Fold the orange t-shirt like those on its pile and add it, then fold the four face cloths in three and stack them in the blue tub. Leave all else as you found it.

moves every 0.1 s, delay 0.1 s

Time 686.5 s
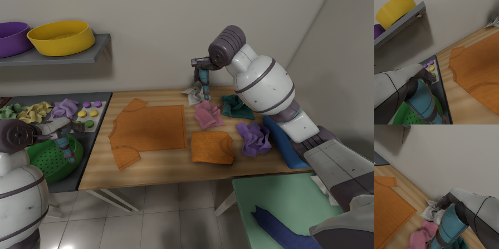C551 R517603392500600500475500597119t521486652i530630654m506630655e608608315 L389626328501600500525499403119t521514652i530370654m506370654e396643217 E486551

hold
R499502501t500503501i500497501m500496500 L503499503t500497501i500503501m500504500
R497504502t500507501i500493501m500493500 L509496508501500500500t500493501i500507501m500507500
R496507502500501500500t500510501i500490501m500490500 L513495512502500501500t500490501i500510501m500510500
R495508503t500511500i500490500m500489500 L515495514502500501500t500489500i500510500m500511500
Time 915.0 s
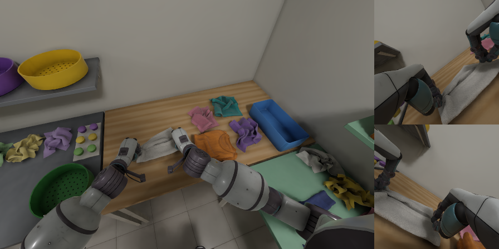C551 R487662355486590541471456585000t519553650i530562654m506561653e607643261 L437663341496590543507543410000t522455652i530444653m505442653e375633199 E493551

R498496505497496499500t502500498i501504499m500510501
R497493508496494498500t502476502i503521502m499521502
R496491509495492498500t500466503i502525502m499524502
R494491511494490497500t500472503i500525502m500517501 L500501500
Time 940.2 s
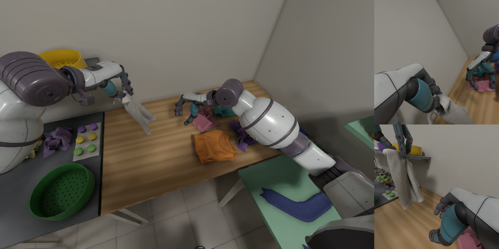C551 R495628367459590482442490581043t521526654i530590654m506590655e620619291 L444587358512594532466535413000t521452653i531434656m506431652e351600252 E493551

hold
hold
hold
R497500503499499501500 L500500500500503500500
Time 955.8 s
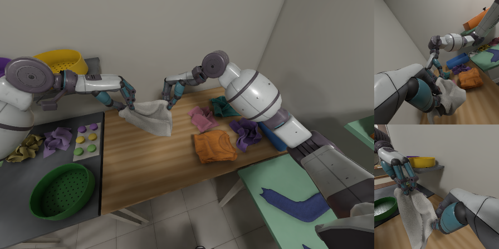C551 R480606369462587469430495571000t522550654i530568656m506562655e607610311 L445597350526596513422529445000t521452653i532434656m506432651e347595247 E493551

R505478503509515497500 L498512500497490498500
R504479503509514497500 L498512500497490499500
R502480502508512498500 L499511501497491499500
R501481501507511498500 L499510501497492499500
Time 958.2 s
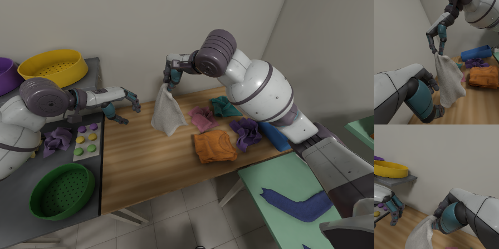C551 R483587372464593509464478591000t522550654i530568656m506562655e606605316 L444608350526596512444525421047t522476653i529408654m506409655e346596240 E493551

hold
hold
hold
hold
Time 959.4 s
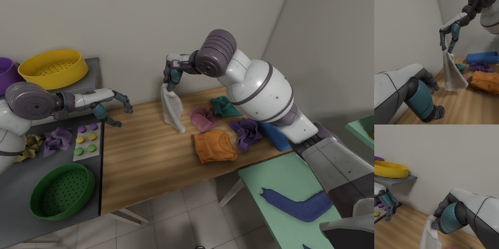C551 R483587372464593509464478591000t522550654i530568656m506562655e606605316 L436608348539592503460520411046t522475653i530409654m506409654e342592231 E493551

L488511502493490486500
L489516504494490486500
L491520504495490487500
L494521504496492489500
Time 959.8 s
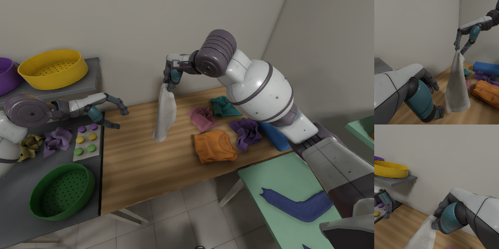C551 R483587372464593509464478591000t522550654i530568656m506562655e606605316 L432614349556583502477518404046t522475653i530409654m506409654e342594224 E493551

L495519504496493491500
R500500500 L496516504497494493500
L497512503498496495500
L499507502
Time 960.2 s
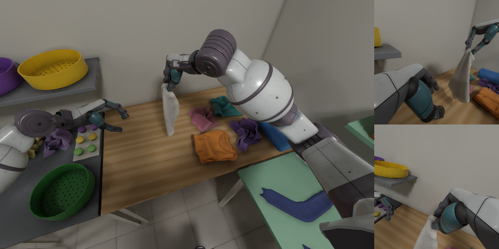C551 R483587372464593509464478591000t522550654i530568656m506562655e606605316 L430620351565576503487515402046t522475653i530409654m506409654e344598220 E493551

hold
hold
hold
hold
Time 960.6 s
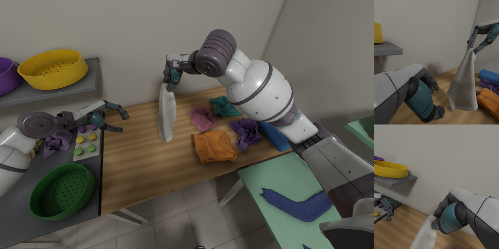C551 R483587372464593509464478591000t522550654i530568656m506562655e605605316 L430621351565576504488515402046t522475653i530409654m506409654e344598220 E493551

hold
hold
hold
hold
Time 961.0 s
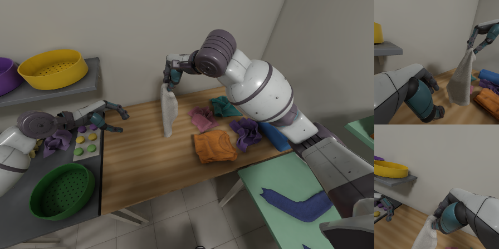C551 R483587372464593509464478591000t522550654i530568656m506562655e606605316 L430621351565576504488515402046t522475653i530409654m506409654e344598220 E493551

hold
hold
hold
hold
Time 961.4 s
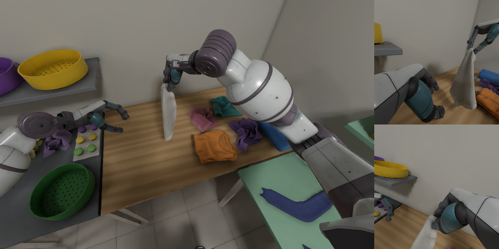C551 R483587372464593509464478591000t522550654i530568656m506562655e606605316 L430621351565576504488515402046t522475653i530409654m506409654e344598220 E493551

hold
Re493507499
Re483519495
Re475527492
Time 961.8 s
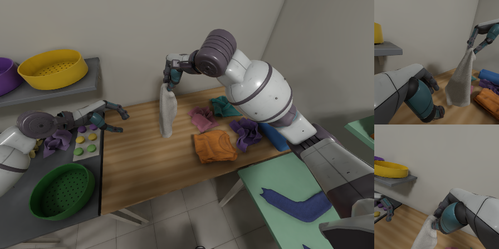C551 R483587372464593508464478591000t522550654i530568656m506562655e602609315 L430621351565576503488515402046t522475653i530409654m506409654e344598220 E493551

R499500500e471528491
R499500500e470527490
Re468525490
Re471522491
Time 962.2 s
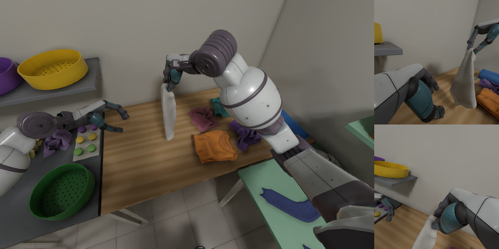C551 R483587372464593508464478591000t522550654i530568656m506562655e590620311 L430621351565576504488515402046t522475653i530409654m506409654e344598220 E493551

hold
Re493504498
hold
R501501500500500499500
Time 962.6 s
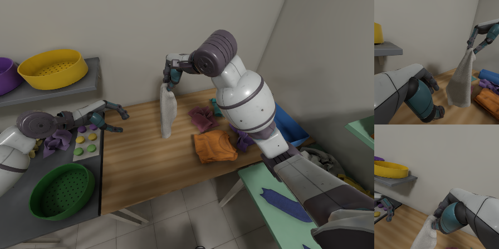C551 R482587372464593509464478591000t522550654i530568656m506562655e586624309 L430621351565576504488515402046t522475653i530409654m506409654e344598220 E493551

hold
hold
hold
R499500500501498499500
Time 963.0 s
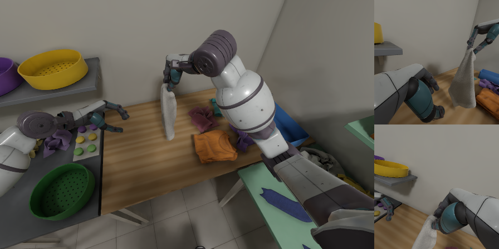C551 R483587372465593509464478591000t522550654i530568656m506562655e586624309 L430621351565576504488515402046t522475653i530409654m506409654e344598220 E493551

R497500500502495498500
R497499500502493497500
R496499500503492496500
R496499500504491495500
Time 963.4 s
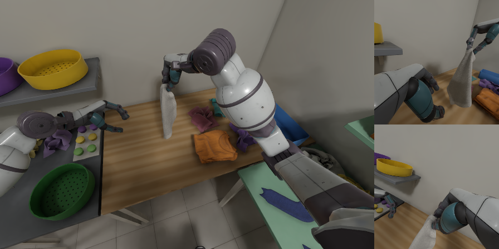C551 R482587372469595509455477586000t522550654i530568656m506562655e587621311 L430621351565576504488515402046t522475653i530409654m506409654e344598220 E493551

R495500501504489495500
R495500501504487494500
R494500500505486493500
R493499500505484493500
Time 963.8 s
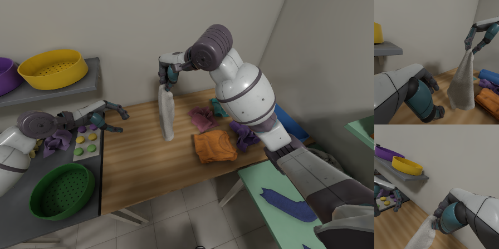C551 R480587372476597510438477575000t522550654i530568656m506562655e588617315 L430621351565576504488515402046t522475653i530409654m506409654e344598220 E493551

R493500501505483492500
R493499501506483492500
R493499500506483492500
R493500499505484492500
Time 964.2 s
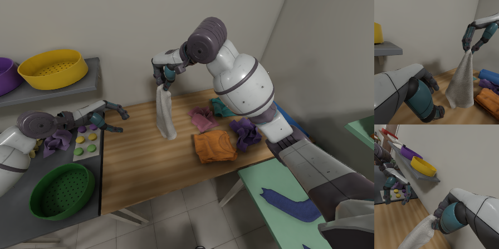C551 R477587372485598514419480555000t522550654i530568656m506562655e589611320 L430621351565576504488515402046t522475653i530409654m506409654e344598220 E493551

R494499500505485493500
R494500500504487494500
R495499500504488495500
R495500500503490495500
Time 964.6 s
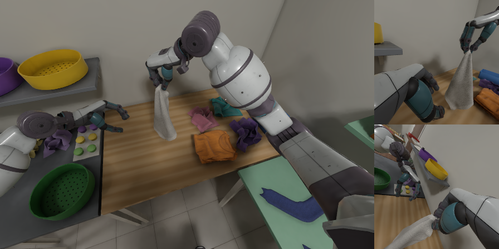C551 R475587372492598518408485537000t522550654i530568656m506562655e588606324 L430621351565576504488515402046t522475653i530409654m506409654e344598220 E493551

R496500500503491496500
R497500500503492496500
R498500500502494497500
hold
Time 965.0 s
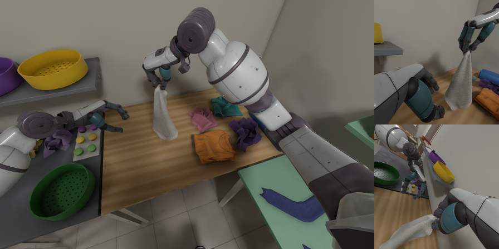C551 R473587373495598522404490525000t522550654i530568656m506562655e587603326 L430621351565576504488515402046t522475653i530409654m506409654e344598220 E493551

R500500500500499500500
R500500500
hold
hold
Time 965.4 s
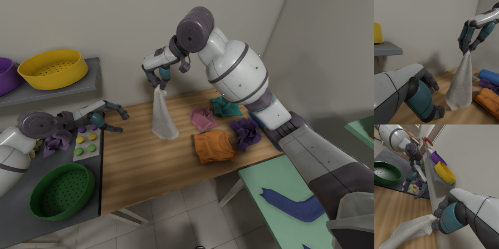C551 R473587373495598522404489524000t522550654i530568656m506562655e587603326 L430621351565576504488515402046t522475653i530409654m506409654e344598220 E493551

hold
hold
hold
hold
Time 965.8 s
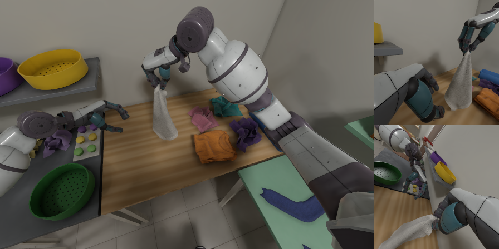C551 R473587373495598522404489524000t522550654i530568656m506562655e587603326 L430621351565576504488515402046t522475653i530409654m506409654e344598220 E493551

hold
hold
hold
hold
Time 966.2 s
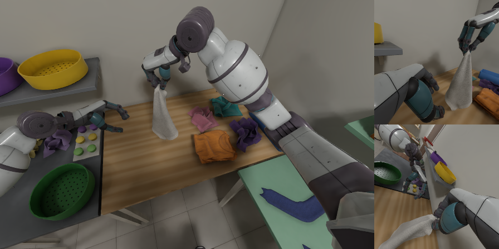C551 R473587373495598522404489524000t522550654i530568656m506562655e587603326 L430621351565576504488515402046t522475653i530409654m506409654e344598220 E493551

hold
hold
hold
hold
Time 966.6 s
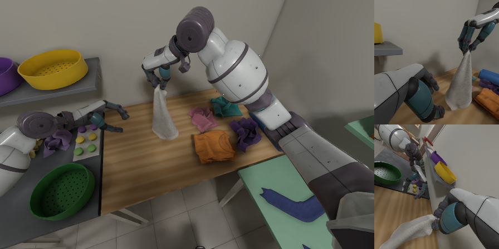C551 R473587373495598522404489524000t522550654i530568656m506562655e587603326 L430621351565576504488515402046t522475653i530409654m506409654e344598220 E493551

hold
hold
R500500500500499499500
hold
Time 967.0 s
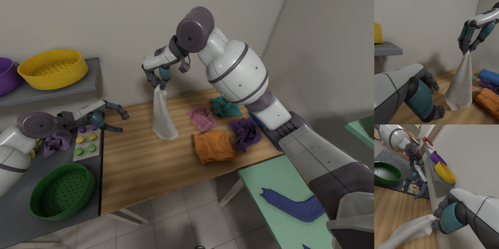C551 R473587373495598522403490524000t522550654i530568656m506562655e587603326 L430621351565576504488515402046t522475653i530409654m506409654e344598220 E493551

R500500500500500500500
R500500500
hold
hold
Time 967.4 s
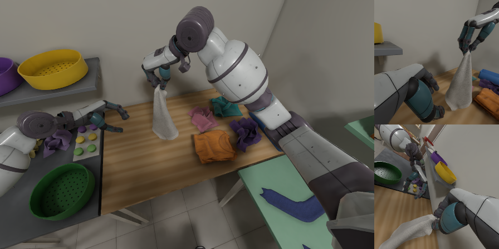C551 R473587373495598522403490524000t522550654i530568656m506562655e587603327 L430621351565576504488515402046t522475653i530409654m506409654e344598220 E493551

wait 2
R497500503497507500500 L501500499500498500500
R494500505495514501500 L503501498499497499500
R493499506494517501500 L504502497499496499500
R494500506493517501500 L503502497500496499500
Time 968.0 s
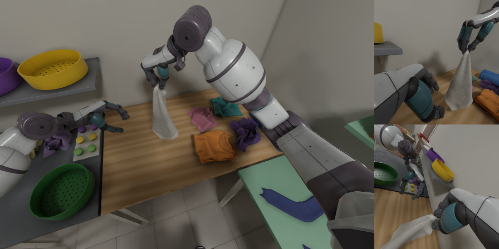C551 R472587374497598517408490537000t522550654i530568656m506562655e583603328 L431621351566575505491514401046t522475653i530409654m506409654e344598219 E493551

R494499506493517501500 L503501497500496499500
R494500507494518501500 L504501497500497499500
R494499506494517501500 L504502498500497499500
R494500506494517501500 L504502498500496499500
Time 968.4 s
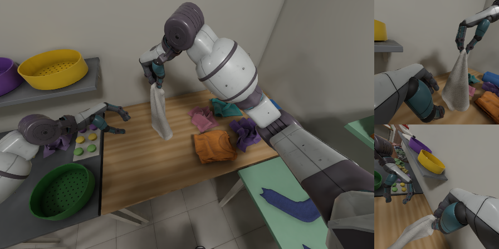C551 R469587376498600507420494560000t522550654i530568656m506562655e577603329 L433622349566574508496514401046t522475653i530409654m506409654e345599217 E493551

R494500506494517501500 L504501498499496500500
R494500506494517501500 L504501498499496500500
R495499506494517501500 L503501498500496499500
R495500505494517501500 L503502498500497499500
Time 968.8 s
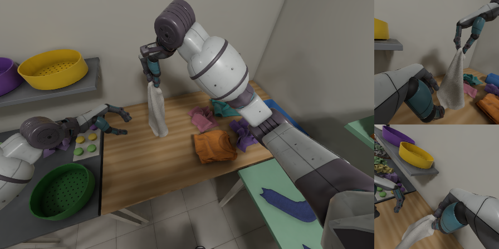C551 R467587378497600498437499578000t522550654i530568656m506562655e570603331 L434622349566574511502513401046t522475653i530409654m506409654e346602215 E493551

R496500505494518501500 L504501499500497499500
R495500505494518501500 L504501499499496499500
R496500505494517501500e490494505 L503502499499496499500
R496500505494517501500e497486508 L503501500500497500500
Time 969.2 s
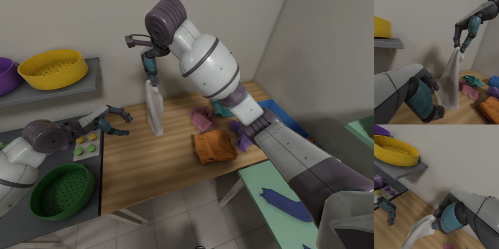C551 R465587380493599490460507591000t522550654i530568656m506562655e564602332 L436623348567573514508513401046t522475653i530409654m506409654e348605214 E493551

R497500505494517501500e501482510 L504501500500497500500
R497500505493517502500e502482510 L504501501499496499500
R498501504493517503500e506482510 L503502501499496499500
R498499504494518504500e510480509 L503501501500495499500
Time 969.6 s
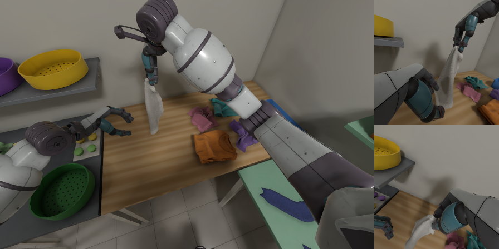C551 R463587382487598482483515597000t522550654i530568656m506562655e565594336 L437623349567572517513512402046t522475653i530409654m506409654e351609214 E493551

R498499504495518505500e512479508 L504502500501495499500
R498500503495518506500e513479508 L504501500501495498500
R499500503494518506500e513479507 L504500501500495498500
R499501504494518506500e512479507 L503501501500495499500
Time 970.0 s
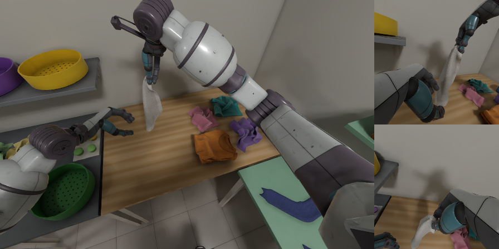C551 R462587383475595480508523597000t522550654i530568656m506562655e570586339 L438624349567571523520512403046t522475653i530409654m506409654e355615212 E493551

R498500504495518506500e511478507 L503501501500495499500
R499501503494518505500e510478506 L503503501500495498500
R499499503494518506500e510477506 L504501501500495498500
R498499503494518506500e509476506 L504500501500495499500
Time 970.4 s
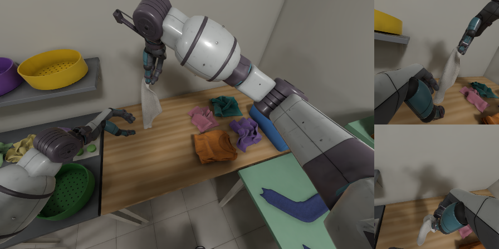C551 R461587385462590480530533590000t522550654i530568656m506562655e575576342 L440624350567569528528511405046t522475653i530409654m506409654e361621211 E493551

R499502502494518505500e507482504 L505501501500495499500
R499499503495518506500e505484503 L504500502501495499500
R499500502495518506500e504488503 L504501501500495499500
R499501501494518505500 L504502500500495498500
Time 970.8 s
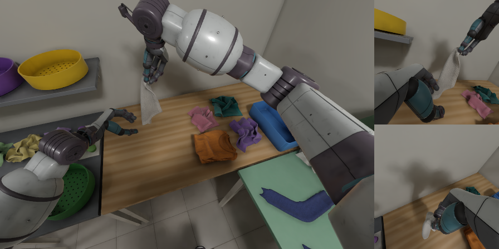C551 R459587386449585485549543576000t522550654i530568656m506562655e577570344 L441624351566568533535511407046t522475653i530409654m506409654e367627210 E493551

R499501501494518505500e497499501 L504501501500495498500e515513498
R499499502494518506500e501491501 L504500502500494499500e515512499
R499500502494518506500 L505500502501495499500e516513500
R500501501494517505500e497502500 L505502501500495499500e516514499
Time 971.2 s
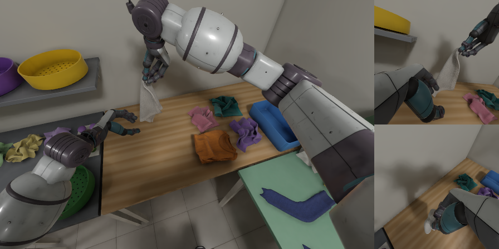C551 R459587387439579493563553557000t522551654i530568656m506562655e577568344 L443625352564566538543510410046t522475653i530409654m506409654e374633209 E493551

R499502500496511503500 L503501501500497499500
hold
hold
hold
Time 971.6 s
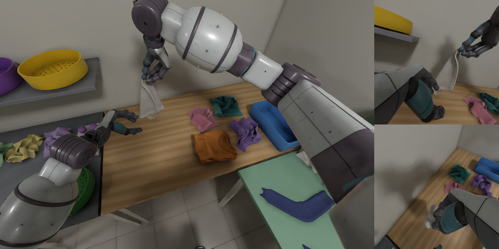C551 R458587387435576498567558545000t522551654i530568656m506562655e576569344 L444625352564566540546510412046t522475653i530409654m506409654e376635209 E493551

hold
R501500500
hold
hold
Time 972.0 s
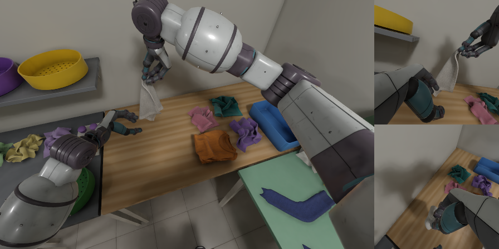C551 R458587387436576498567558546000t522551654i530568656m506562655e576569344 L444625352564566540546510412046t522475653i530409654m506409654e376635209 E493551

hold
hold
hold
hold
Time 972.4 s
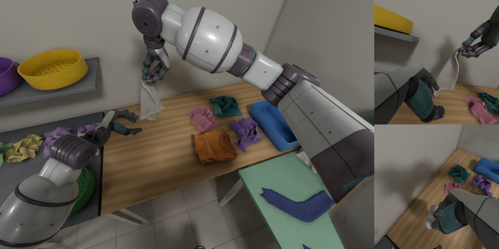C551 R458587387436576498567558546000t522551654i530568656m506562655e576569344 L444625352564566540546510412046t522475653i530409654m506409654e376635209 E493551

hold
hold
hold
hold
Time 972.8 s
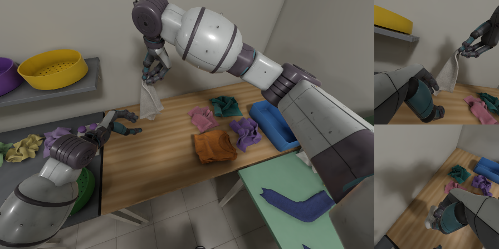C551 R458587387436576498567558546000t522551654i530568656m506562655e576569344 L444625352564566540546510412046t522475653i530409654m506409654e376635209 E493551

hold
hold
hold
hold
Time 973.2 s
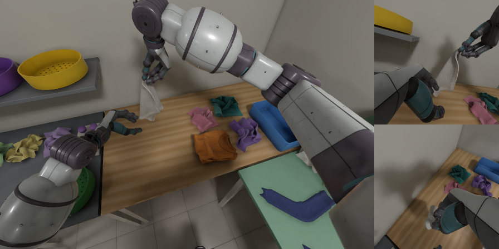C551 R458587387436576498567558546000t522551654i530568656m506562655e576569344 L444625352564566540546510412046t522475653i530409654m506409654e376635209 E493551

hold
hold
hold
hold
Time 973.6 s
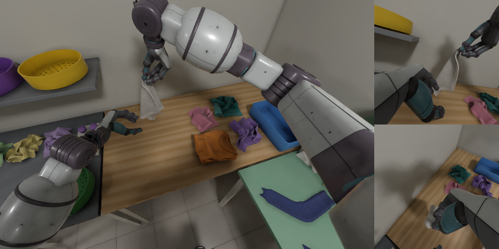C551 R458587387436576498567558546000t522551654i530568656m506562655e576569344 L444625352564566540546510412046t522475653i530409654m506409654e376635209 E493551

hold
hold
hold
hold
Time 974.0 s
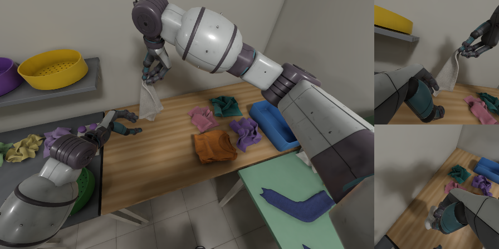C551 R458587387436576498567558546000t522551654i530568656m506562655e576569344 L444625352564566540546510412046t522475653i530409654m506409654e376635209 E493551

hold
hold
hold
hold
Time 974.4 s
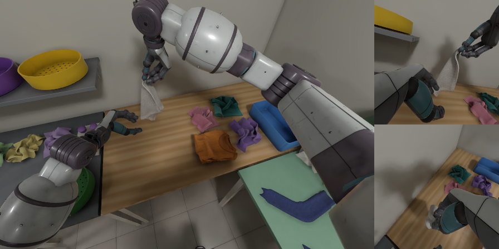C551 R458587387436576498567558546000t522551654i530568656m506562655e576569344 L444625352564566540546510412046t522475653i530409654m506409654e376635209 E493551

hold
hold
hold
hold
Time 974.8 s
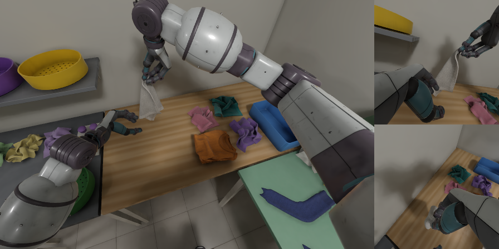C551 R458587387436576498567558546000t522551654i530568656m506562655e576569344 L444625352564566540546510412046t522475653i530409654m506409654e376635209 E493551

hold
hold
hold
hold
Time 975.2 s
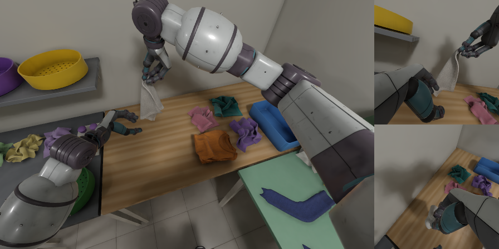C551 R458587387436576498567558546000t522551654i530568656m506562655e576569344 L444625352564566540546510412046t522475653i530409654m506409654e376635209 E493551

hold
hold
hold
hold
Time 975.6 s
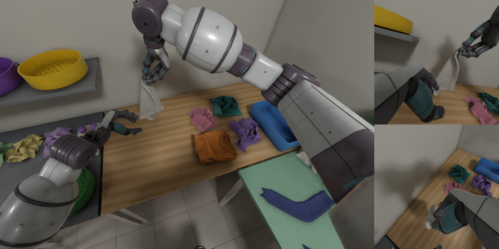C551 R458587387436576498567558546000t522551654i530568656m506562655e576569344 L444625352564566540546510412046t522475653i530409654m506409654e376635209 E493551

hold
hold
L503500501499501502500t500499500
L505499502499502505500t500493499i500504499m500502499
L507498503498503506500t500499500i500501500m500501500
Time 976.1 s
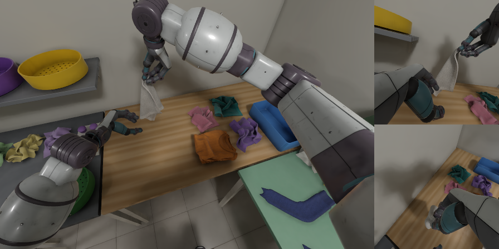C551 R458587387436576498567558546000t522551654i530568656m506562655e576569344 L445625352562568539544511411044t522474653i530410654m506410654e375635211 E493551

L507498503498503507500t500494500i500504500m500502500
L508497503498504507500t500502501i500499501m500500501
L508498503498504507500
L509498504497504508500
